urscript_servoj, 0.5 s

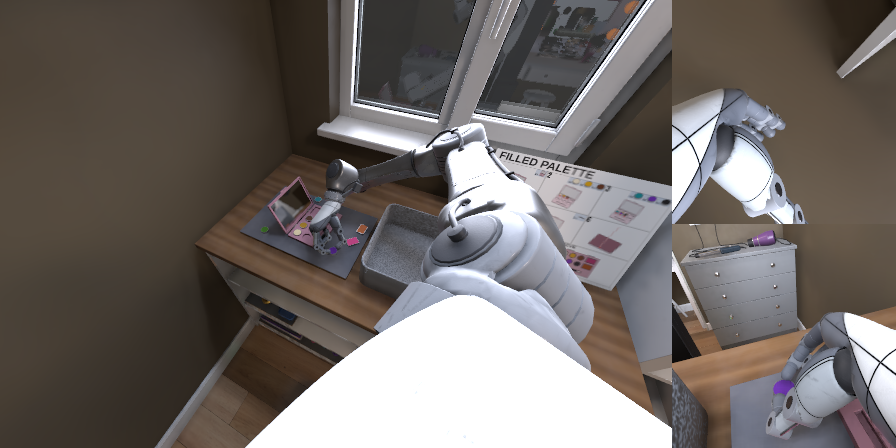R joints 40 71 -75 78 -42 75 107, 423 -346 847, -61 15 -78, 23 97 0, 10, tips 17 33 122, 18 68 124, 7 49 68, -11 46 60. L joints -2 69 56 141 -120 90 -52, 451 425 1298, 89 -39 -23, -35 -92 18, 104, tips 9 10 133, 25 -112 135, 6 -113 135, -11 -113 131. Torso joints 753. Base. Head -44 48. Camera 110 -54 1450, 48 -46 -75, -69 -72 0
servoj([0.7030, 1.2449, -1.3077, 1.3637, -0.7266, 1.3015, 1.8713]) # right
rq_move(232) # right
set_thumb([0.017, 0.033, 0.122]) # right
set_index([0.018, 0.068, 0.124]) # right
set_middle([0.007, 0.049, 0.068]) # right
set_ring([-0.011, 0.046, 0.060]) # right
servoj([-0.0297, 1.2024, 0.9728, 2.4547, -2.0943, 1.5654, -0.9081]) # left
rq_move(0) # left
set_thumb([0.009, 0.010, 0.133]) # left
set_index([0.025, -0.112, 0.135]) # left
set_middle([0.006, -0.113, 0.135]) # left
set_ring([-0.011, -0.113, 0.131]) # left
set_torso([0.753])
set_base([0.000, 0.000, 0.0000])
set_head([-0.7659, 0.8433])

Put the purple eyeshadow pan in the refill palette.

servoj([0.7094, 1.2076, -1.2539, 1.1933, -0.5897, 1.2026, 1.9957]) # right
rq_move(255) # right
set_thumb([0.017, 0.040, 0.120]) # right
set_index([0.019, 0.061, 0.120]) # right
set_ring([-0.011, 0.045, 0.061]) # right
set_base([0.000, 0.000, 0.0004])
set_head([-0.7648, 0.8430])
